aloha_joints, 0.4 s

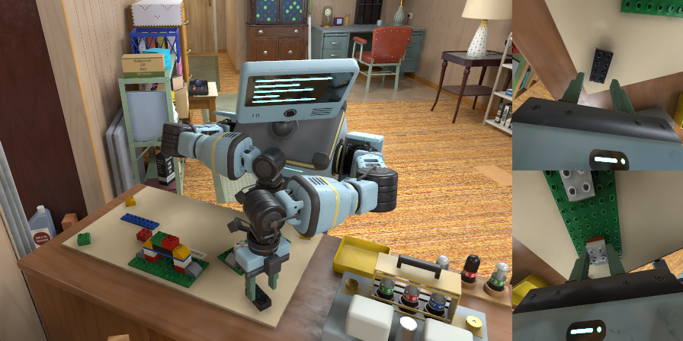R joints 149 2 -91 92 -71 89 110, 454 74 54, 0 0 -100, -35 -94 0, 30. L joints 146 20 -98 61 105 -94 -78, 667 156 60, -1 -2 -100, -87 49 0, 48. Torso joints 184. Base. Camera 1234 415 682, -80 -39 -46, -44 90 0
[2.544, 0.349, -1.714, 1.070, 1.836, -1.646, -1.368, 0.44, 2.597, 0.030, -1.593, 1.599, -1.247, 1.554, 1.916, 0.28, 0.184, 0.000, 0.000, 0.000]

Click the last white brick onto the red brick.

[2.546, 0.349, -1.714, 1.071, 1.836, -1.647, -1.367, 0.44, 2.600, 0.031, -1.592, 1.604, -1.246, 1.554, 1.919, 0.44, 0.184, 0.000, 0.000, 0.000]
